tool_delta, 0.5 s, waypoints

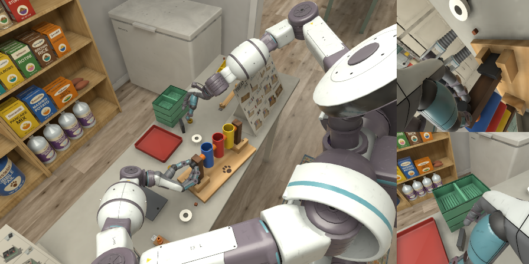R -116 945 946, -48 81 -33, -27 23 94, 50, tips 22 10 153, 22 106 155, 8 54 93. L -82 925 600, 70 0 72, -63 -49 60, 18, tips 21 -36 153, 34 -73 155, 9 -75 154. Base. Camera 1907, -4 76 65, 100 6 0

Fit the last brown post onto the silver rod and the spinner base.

R491539537478466483501i500500500m500500499 L499501500500500500485t501480494i499510496m500510496 B500500500
